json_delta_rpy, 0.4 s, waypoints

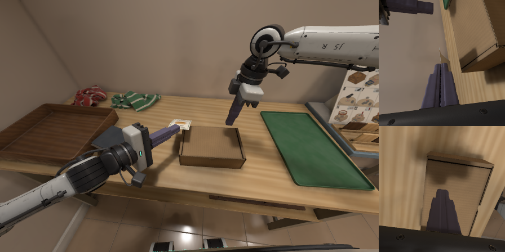R 484 -173 158, 1 10 -99, -99 12 0, 0. L 456 30 159, 70 -67 -24, -28 5 -96, 0. Base. Head -3 46. Camera 150 -4 489, 69 -4 -72, -5 -100 0

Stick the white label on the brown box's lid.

{"right": {"position": {"x": -0.2, "y": 0.0, "z": -0.1}, "rotation": {"roll": 0.1, "pitch": 0.0, "yaw": 0.0}}, "left": {"position": {"x": -23.4, "y": -93.4, "z": -8.7}, "rotation": {"roll": 0.0, "pitch": -0.1, "yaw": 0.5}}, "head": {"pan": -0.5, "tilt": -0.1}}
